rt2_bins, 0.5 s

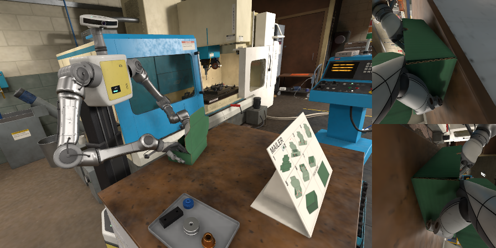R 545 -125 873, 76 -10 -65, 14 99 0, 5, tips 17 40 133, 25 60 134, 7 61 135, -11 62 131. L 574 94 871, 78 -5 -62, 9 100 3, 5, tips 16 -37 134, 24 -58 133, 6 -59 134, -11 -59 131. Base. Camera 867 -887 1404, -33 87 -36, 94 32 -9

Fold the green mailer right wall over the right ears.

0 131 129 136 129 141 130 255 128 128 128 128 128 128 128 128 128 128 127 128 129 126 134 133 133 138 255 128 128 128 128 128 128 128 128 128 128 128 128 128 128 128
